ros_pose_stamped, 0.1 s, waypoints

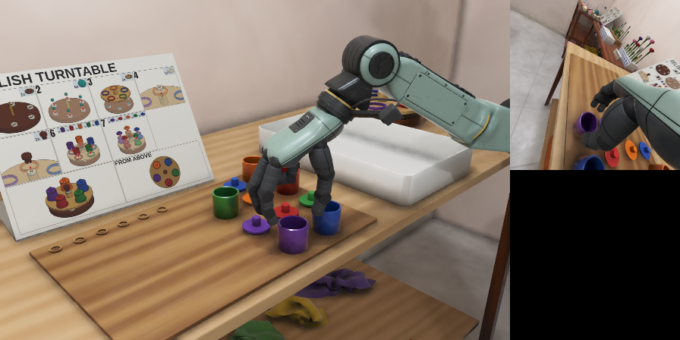R 349 504 880, 0 0 -100, 51 86 0, 60, tips 19 17 149, 31 96 150, 8 96 150, -14 48 80. Base. Camera -123 1044 1245, 67 -64 -38, -69 -72 -1
pose: {position: {x: 0.3493, y: 0.5036, z: 0.8797}, orientation: {x: 0.262, y: 0.965, z: -0.001, w: 0.000}}
gripper: {position: 0.0603}
thumb: {thumb_x: 0.0193, thumb_y: 0.0166, thumb_z: 0.1486}
index: {index_x: 0.0312, index_y: 0.0959, index_z: 0.1499}
middle: {middle_x: 0.0082, middle_y: 0.0961, middle_z: 0.1498}
ring: {ring_x: -0.0135, ring_y: 0.0482, ring_z: 0.0797}
base: {forward: 0.0000, left: 0.0000, turn_left: 0.000}

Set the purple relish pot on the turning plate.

pose: {position: {x: 0.3493, y: 0.5036, z: 0.8577}, orientation: {x: 0.269, y: 0.963, z: -0.001, w: 0.000}}
gripper: {position: 0.0602}
thumb: {thumb_x: 0.0194, thumb_y: 0.0164, thumb_z: 0.1487}
index: {index_x: 0.0312, index_y: 0.0961, index_z: 0.1500}
ring: {ring_x: -0.0135, ring_y: 0.0482, ring_z: 0.0798}
base: {forward: -0.0003, left: 0.0000, turn_left: 0.000}
